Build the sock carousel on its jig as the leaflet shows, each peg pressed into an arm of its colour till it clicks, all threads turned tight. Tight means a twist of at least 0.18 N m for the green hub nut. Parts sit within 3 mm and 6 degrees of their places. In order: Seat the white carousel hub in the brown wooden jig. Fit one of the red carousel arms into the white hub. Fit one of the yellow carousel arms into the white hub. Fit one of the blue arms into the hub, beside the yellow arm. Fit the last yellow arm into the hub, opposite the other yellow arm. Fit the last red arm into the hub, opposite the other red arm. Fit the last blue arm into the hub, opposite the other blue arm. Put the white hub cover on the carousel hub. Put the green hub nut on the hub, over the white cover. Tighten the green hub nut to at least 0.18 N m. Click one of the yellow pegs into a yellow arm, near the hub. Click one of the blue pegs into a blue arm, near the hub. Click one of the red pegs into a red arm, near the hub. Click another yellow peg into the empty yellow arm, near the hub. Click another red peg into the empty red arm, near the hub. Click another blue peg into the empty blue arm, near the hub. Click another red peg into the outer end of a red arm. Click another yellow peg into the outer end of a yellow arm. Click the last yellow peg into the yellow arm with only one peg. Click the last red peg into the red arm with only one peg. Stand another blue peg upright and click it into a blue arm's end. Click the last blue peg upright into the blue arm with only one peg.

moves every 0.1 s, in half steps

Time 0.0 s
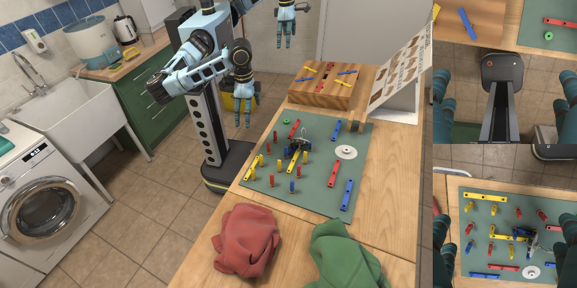C543 R507631425500600500540500592112t519434631i519566631m481566631r481434631e435599438 L560609516500600500460500408112t519566631i519434631m481434631r481566631e567568591

R499498503 L499500503
B501498498
B503492494
B507483488
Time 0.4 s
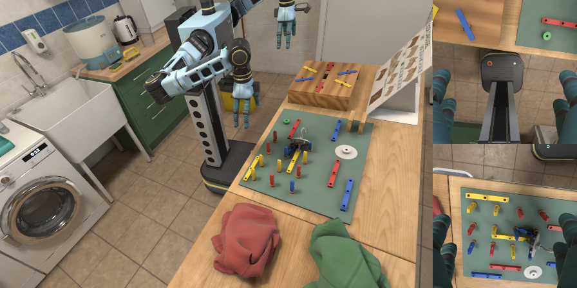C543 R505631424500600499541501591112t519434631i519566631m481566631r481434631e434599437 L559609513500600500459500409112t519566631i519434631m481434631r481566631e567568588

B511474483
L497500493 B514466477
B516458472
B518452467
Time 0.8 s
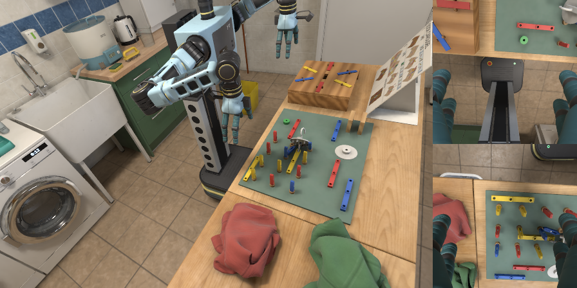C543 R494631404500600500548500588112t519434631i519566631m481566631r481434631e425599424 L555609489500600500452500412112t519566631i519434631m481434631r481566631e568568567

B520448464
B521444462
B522441460
B523440459
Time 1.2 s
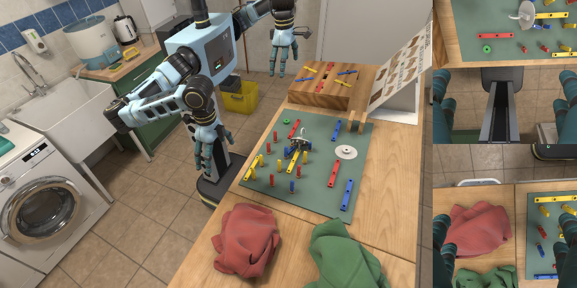C543 R474631376500600500558500582112t519434631i519566631m481566631r481434631e408599405 L544609454500600500442500418112t519566631i519434631m481434631r481566631e566568531

B523440459
B522441460
B521444462
B519448464
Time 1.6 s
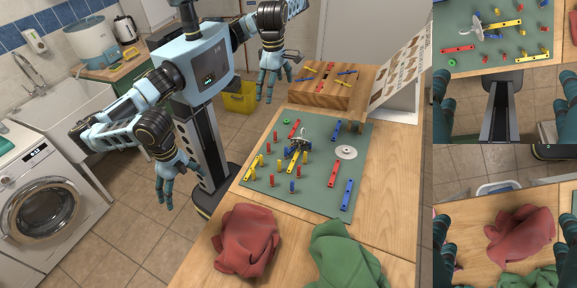C543 R450631350500600500567500575112t519434631i519566631m481566631r481434631e388599387 L528609419500600501433500425112t519566631i519434631m481434631r481566631e560568493

B518453468
B516460473
B513468478
B509475483
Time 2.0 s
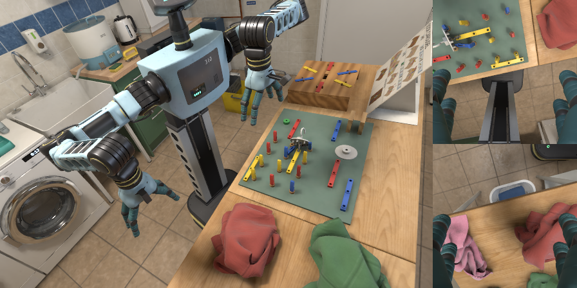C543 R434631336500600500572500570112t519434631i519566631m481566631r481434631e372599375 L517609399500600501428501430112t519566631i519434631m481434631r481566631e553568467

B506483488
hold
hold
hold
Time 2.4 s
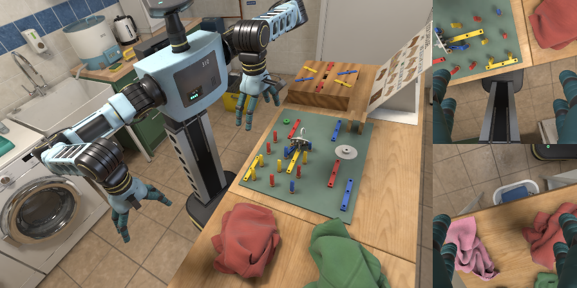C543 R429631333500600500573500568112t519434631i519566631m481566631r481434631e368599373 L513609395500600500427500432112t519566631i519434631m481434631r481566631e551568461

hold
hold
hold
hold
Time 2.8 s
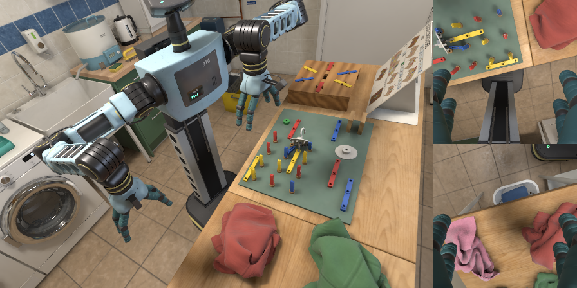C543 R429631332500600500573500568112t519434631i519566631m481566631r481434631e368599373 L513609394500600500427500432112t519566631i519434631m481434631r481566631e550568460

hold
hold
L502486505t500490500i500510500m500510500r500490500
L505476506502498499500t500495500i500501500m500501500r500499500
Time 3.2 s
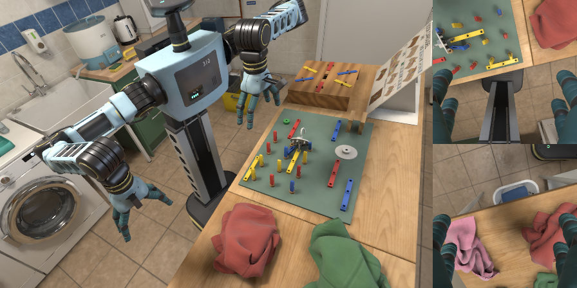C543 R429631333500600500573500568112t519434631i519566631m481566631r481434631e368599373 L514608395500600500427500432106t519561632i519438632m481438632r481562632e550568460

L513488514506496499500t500503500i500498500m500498500r500502500
L527516525511492499500t500499500i500504500m500504500r500495500
L546556538518486496500t500489500i500511500m500511500r500489500
R502498504 L563586550524482495500t500489500
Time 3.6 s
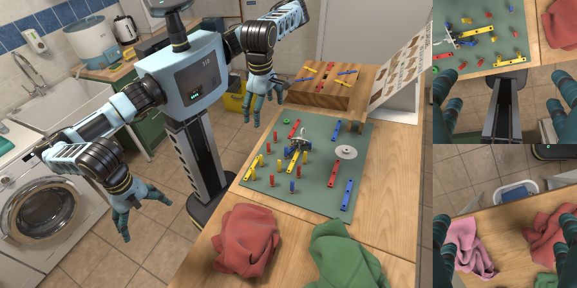C543 R429631333500600500573500568112t519434631i519566631m481566631r481434631e368599373 L519612399501600508431506428095t519555632i519444632m481444632r481556632e552568462

L573608559528478494500t500490499i500510499m500510499r500490499
L577618563530476493500t500490499i500510499m500510499r500490499
L580622564531476490500t500489500i500511500m500511500r500489500
L578624565531478490500t500488500i500512500m500512500r500488500
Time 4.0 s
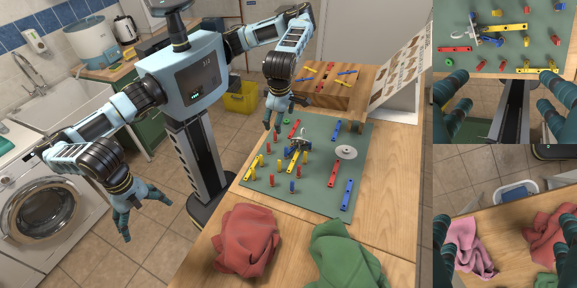C543 R429631333500600500573500568112t519434631i519566631m481566631r481434631e368599373 L532632409503597525442522422070t519542631i519456631m481456631r481544631e559577466

L578624565530478488500t500488500i500512500m500512500r500488500
L580622564530478488500t500488500i500512500m500512500r500488500e518546511
L577620562529478487500t500488500i500512500m500512500r500488500
L571612558527482488500t500488500i500512500m500512500r500488500
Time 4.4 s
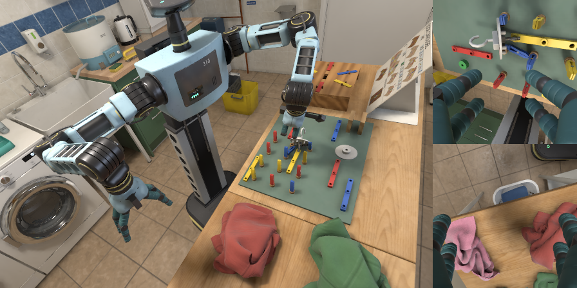C543 R429631333500600500573500568112t519434631i519566631m481566631r481434631e368599373 L546654420504590543454540420041t519527631i519470631m481470631r481530631e563585469

L550594543519486489500t500493500i500512500m500512500r500488500
L530572528t500495500i500505500m500505500r500495500
L513542514t500496500i500506500m500506500r500494500
L503520507501500497500t500496499i500505499m500505499r500495499
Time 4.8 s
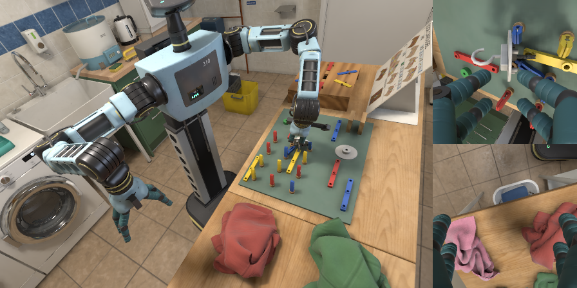C543 R429631333500600500573500568112t519434631i519566631m481566631r481434631e368599373 L551665424505587549460547421025t519520631i519479631m481479631r481521631e564592469

Lt500490497i500515495m500515495r500485495
Lt500500501i500501500m500501500r500499500
L501498502t500503501i500498501m500498501
hold
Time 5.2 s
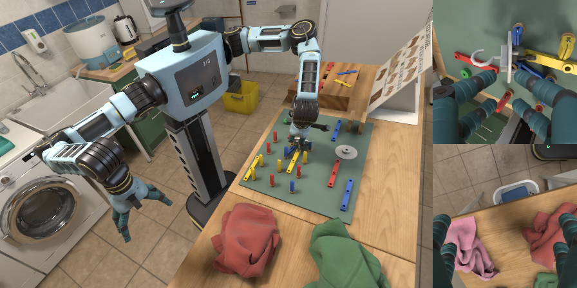C543 R429631333500600500573500568112t519434631i519566631m481566631r481434631e368599373 L551666425506587549460547422019t519518631i519483631m481483631r481517631e564592468

L499504503
L498516505501500502500
L498528510
L499540516502500504500
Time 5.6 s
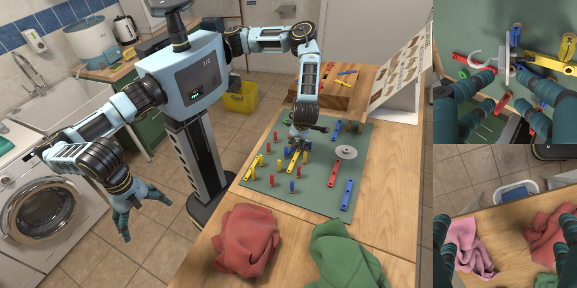C543 R429631333500600500573500568112t519434631i519566631m481566631r481434631e368599373 L551669425505587550460548422022t519519631i519481631m481481631r481519631e563593468

L500542520
L500536520501500502500
L501526517
hold
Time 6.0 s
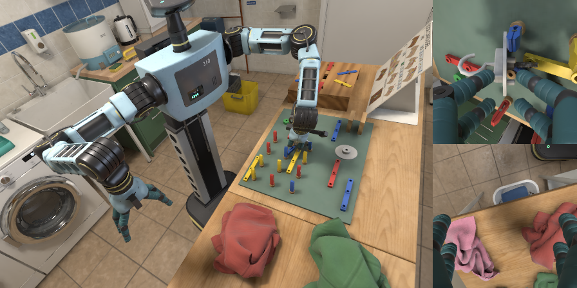C543 R429631333500600500573500568112t519434631i519566631m481566631r481434631e368599373 L551675428504586551459548422022t519519631i519481631m481481631r481519631e564596469

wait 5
L500498504
hold
hold
hold
Lt500495500i500505500m500505500r500495500
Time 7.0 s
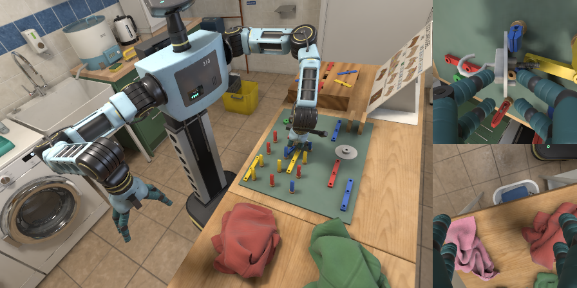C543 R429631333500600500573500568112t519434631i519566631m481566631r481434631e368599373 L551675428504586550459548422022t519519631i519481631m481481631r481519631e564597469

hold
Lt500495500i500505500m500505500r500495500
Lt500495500i500505500m500505500r500495500
Lt500495500i500505500m500505500r500495500
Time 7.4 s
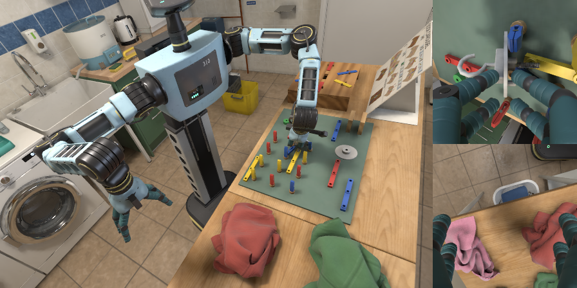C543 R429631333500600500573500568112t519434631i519566631m481566631r481434631e368599373 L551675428504586551459548422010t519513631i519487631m481487631r481514631e564597469

Lt500495500i500505500m500505500r500495500
Lt500495500i500501500m500505500r500495500
Lt500499500m500505500r500495500
Li500500499m500505500r500495500
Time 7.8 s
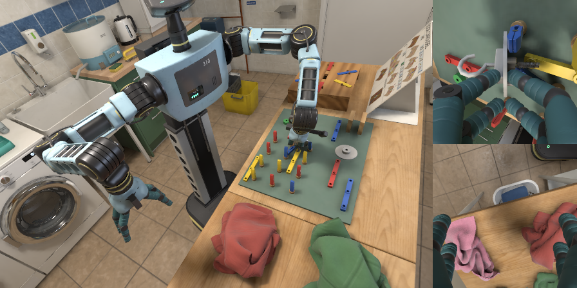C543 R429631333500600500573500568112t519434631i519566631m481566631r481434631e368599373 L551675428504586551459548422006t519509632i519487632m481493631r481508631e564597469

Lt500489494i500520491m500515492r500485492
Lt500477487i500534479m500529479r500470479
Lt500470480i500543466m500538466r500462466
Lt500472481m500537468r500463468
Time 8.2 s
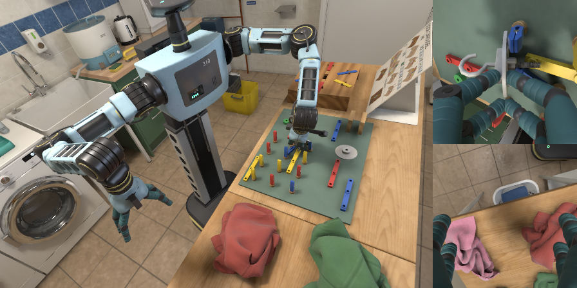C543 R429631333500600500573500568112t519434631i519566631m481566631r481434631e368599373 L551675428505586551459548422002t519506630i519487632m481495630r481505630e564597469

Lt500474482
L498502501
Lt500480486i500545464
hold
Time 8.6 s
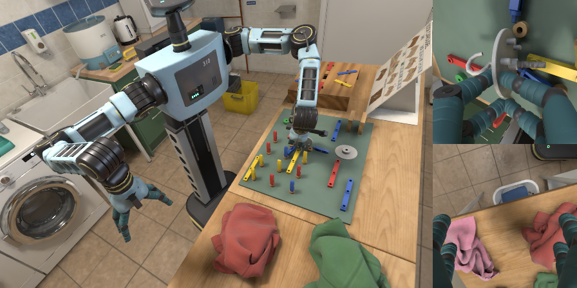C543 R429631333500600500573500568112t519434631i519566631m481566631r481434631e368599373 L552674429505586551459549423000t519501627i519486632m481496630r481505630e564597469

hold
L498494495t500483489i500542469m500533473r500467473
L497482488t500496497i500526485m500517488r500483488
L495468480t500512503i500504496m500494499r500505499
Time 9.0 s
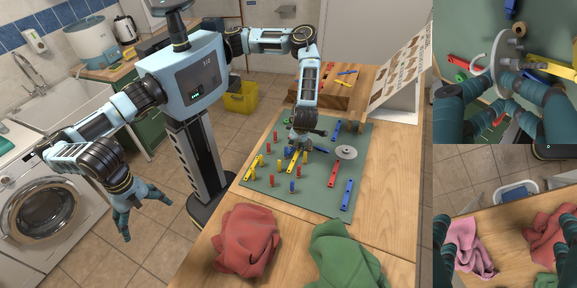C543 R429631333500600500573500568112t519434631i519566631m481566631r481434631e368599373 L551674428505586551459548423000t519501627i519488632m481495630r481505630e564596469

L496458478t500518504i500493499m500486501r500514501
L498460481t500518504i500490500
L498468486t500510502
Lt500502501i500496501
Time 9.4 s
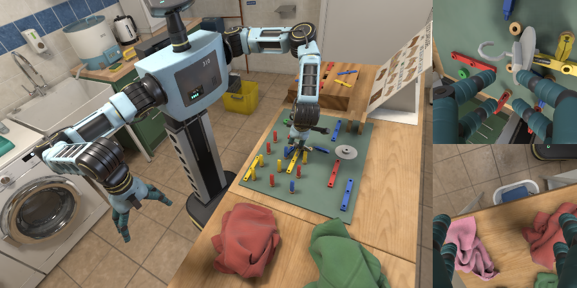C543 R429631333500600500573500568112t519434631i519566631m481566631r481434631e368599373 L551667424504586550459548422023t519521631i519481631m481483631r481517631e563594467

L499490498
hold
hold
hold
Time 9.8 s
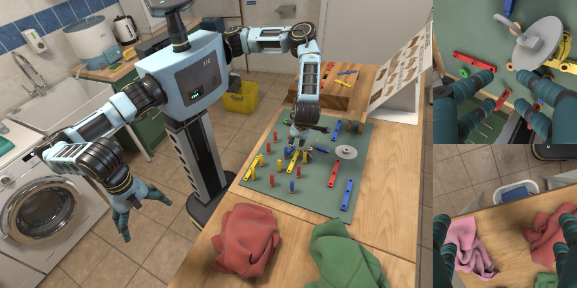C543 R429631333500600500573500568112t519434631i519566631m481566631r481434631e368599373 L551666423504586551459548422023t519519631i519480631m481482631r481519631e563593467

hold
hold
hold
L500488504496506502500
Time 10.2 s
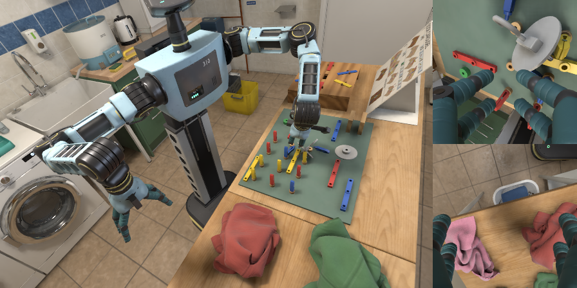C543 R429631333500600500573500568112t519434631i519566631m481566631r481434631e368599373 L551666423504586551459548422023t519519631i519480631m481482631r481519631e563593467

L499476507490512502500
L498478514481530507500
L496490520471546509500
L494502525465558510500
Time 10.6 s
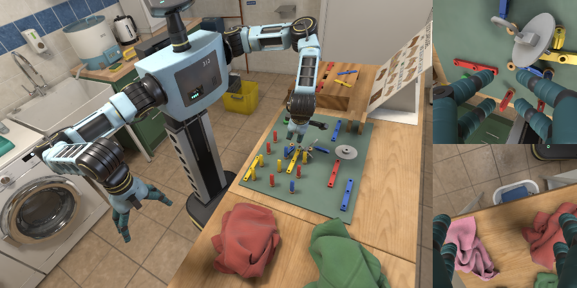C543 R429631333500600500573500568112t519434631i519566631m481566631r481434631e368599373 L551663425509591541447539425023t519519631i519480631m481482631r481519631e566590473

L495506527463564506500
L494508525463566501500
L494510525464566499500e518490578
L492512526467566495500
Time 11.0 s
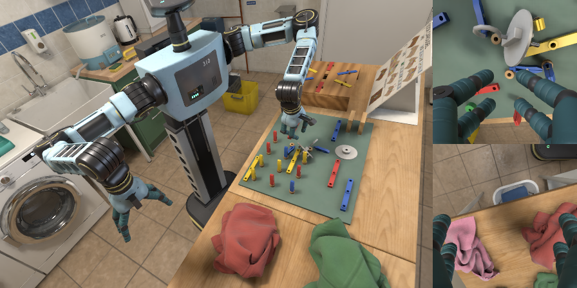C543 R429631333500600500573500568112t519434631i519566631m481566631r481434631e368599373 L550665428518597515420523445023t519519631i519480631m481482631r481519631e570589486

L494514525470564492500
L494522520478550490500
L496526515484534494500
L497522508492518497500
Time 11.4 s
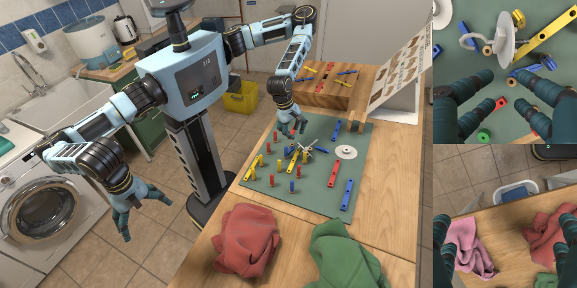C543 R429631333500600500573500568112t519434631i519566631m481566631r481434631e368599373 L549668431524597494407521469023t519519631i519480631m481482631r481519631e572590497

hold
L499504503
hold
hold
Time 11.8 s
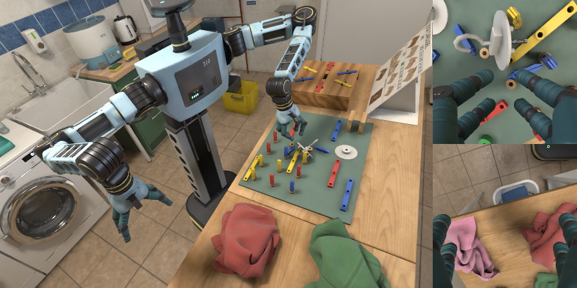C543 R429631333500600500573500568112t519434631i519566631m481566631r481434631e368599373 L549670431524597492406521472023t519519631i519480631m481482631r481519631e572590498

L500484500497486499500
L501470497493470499500
L500466491486444498500
L500474485479420498500
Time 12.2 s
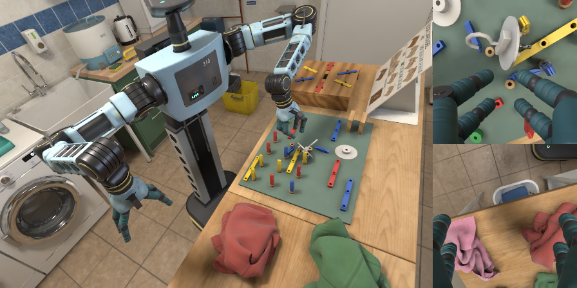C543 R429631333500600500573500568112t519434631i519566631m481566631r481434631e368599373 L549666430527596492415520452023t519519631i519480631m481482631r481519631e572589497

L498484481475404498500
L500492480472398497500e495504460
L498496481472398495500
L500498480469398494500
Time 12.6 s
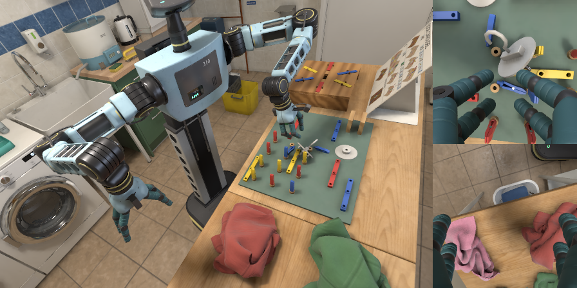C543 R429631333500600500573500568112t519434631i519566631m481566631r481434631e368599373 L549664426532594495457509410023t519519631i519480631m481482631r481519631e571590492

L498498481466398493500
L498500481464398494500
L500498480462400493500
L501500482462400493500
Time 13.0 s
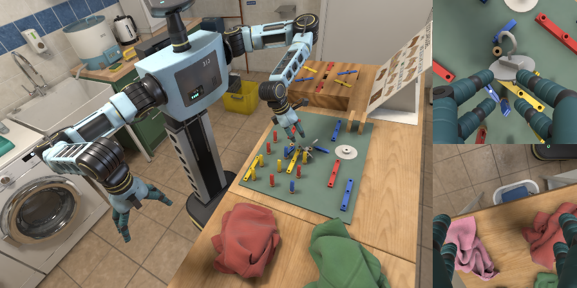C543 R429631333500600500573500568112t519434631i519566631m481566631r481434631e368599373 L549664422539592496516490402023t519519631i519480631m481482631r481519631e570593486

L500498480459400492500e490516465
L498498481456400491500e491514467
L498498481456402491500
L498500481454402490500
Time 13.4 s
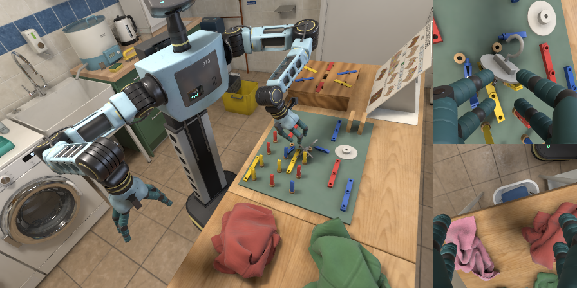C543 R429631333500600500573500568112t519434631i519566631m481566631r481434631e368599373 L549664418545589499566466433023t519519631i519480631m481482631r481519631e569596480

L501500482454404490500
L501502482451404489500
L500504480449406490500
L500506480449408490500
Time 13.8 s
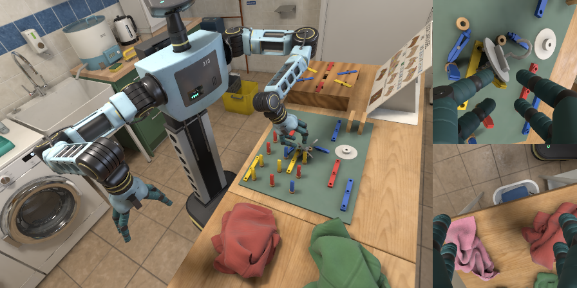C543 R429631333500600500573500568112t519434631i519566631m481566631r481434631e368599373 L549664415550587501586450490023t519519631i519480631m481482631r481519631e567601475

L498514486456422490500
L499520489465438492500
L499516494478462495500
hold
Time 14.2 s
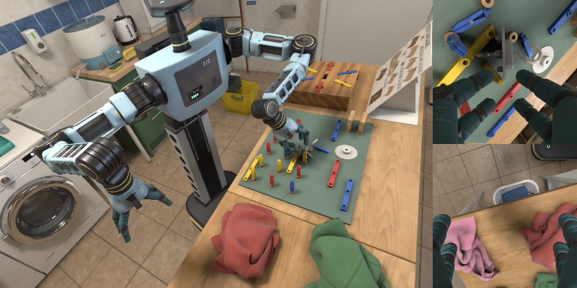C543 R429631333500600500573500568112t519434631i519566631m481566631r481434631e368599373 L549667412553584502581448529023t519519631i519480631m481482631r481519631e565606472

L499502503
hold
hold
hold
L508508503498500501500
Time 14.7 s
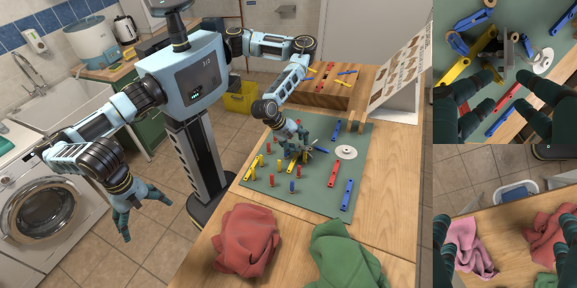C543 R429631333500600500573500568112t519434631i519566631m481566631r481434631e368599373 L549667413554584502580448530023t519519631i519480631m481482631r481519631e565606472

L516516501
L523528503497500503500e505500511
L528534503e506502513
L525534502e502510510
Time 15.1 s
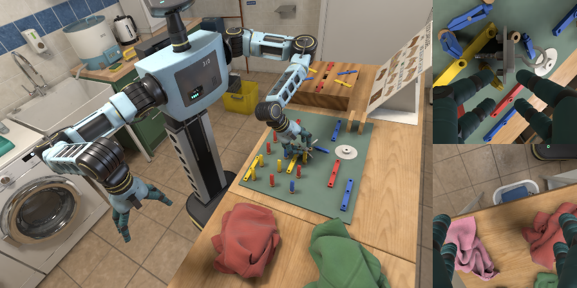C543 R429631333500600500573500568112t519434631i519566631m481566631r481434631e368599373 L552671412552585501581450530023t519519631i519480631m481482631r481519631e565607473

L519528502e502512508
L511518504
hold
hold
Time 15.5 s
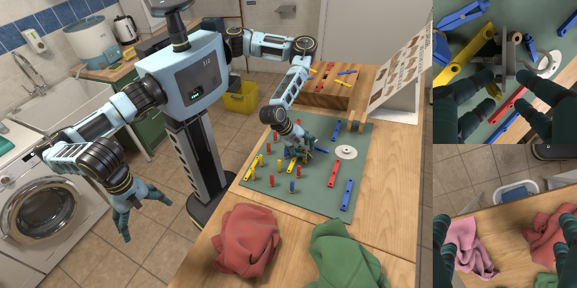C543 R429631333500600500573500568112t519434631i519566631m481566631r481434631e368599373 L555675412552585501581450531023t519519631i519480631m481482631r481519631e566608475

hold
hold
Lt500494500i500506500m500504501r500496501
Lr500496501
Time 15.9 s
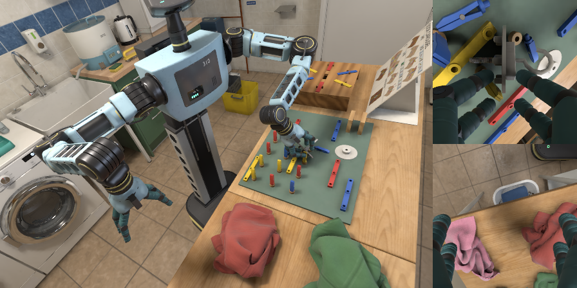C543 R429631333500600500573500568112t519434631i519566631m481566631r481434631e368599373 L555675413552585501581450531020t519518631i519481631m481482631r481518631e566608475

Lt500494500i500506500m500505500r500495500
Lt500494500i500506500m500506500r500494500
Lt500494500i500500499m500506500r500494500
Lt500494500m500506500r500494500
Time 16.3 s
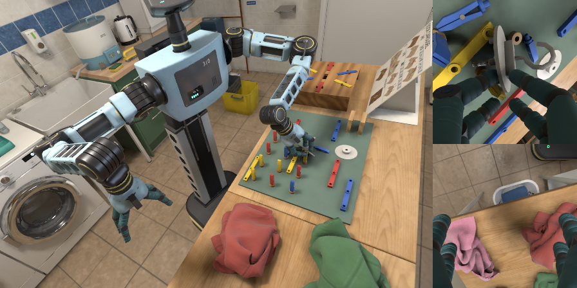C543 R429631333500600500573500568112t519434631i519566631m481566631r481434631e368599373 L555675412552585501581450531008t519511632i519487632m481487632r481512632e566608475

L501500502t500499499m500500499r500494499
Lr500494500
Lt500486494i500518493m500520491r500484492
Lt500476487i500533481m500535478r500471479
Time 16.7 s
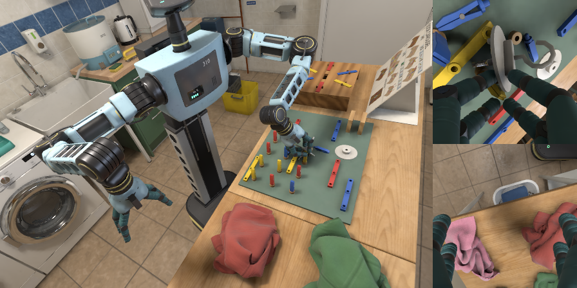C543 R429631333500600500573500568112t519434631i519566631m481566631r481434631e368599373 L555675412552585501581450531008t519510631i519486630m481489631r481503630e566608474

Lt499468479i500541469m500543466r500465468
Lm500540468r500470473
Li500537472
Li500534474r500472475
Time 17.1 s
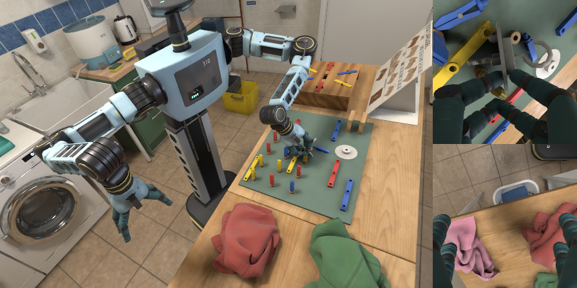C543 R429631333500600500573500568112t519434631i519566631m481566631r481434631e368599373 L555675412553585501581449530003t519512632i519493628m481491631r481498626e566608474

hold
Lt500466478m500541467
hold
hold
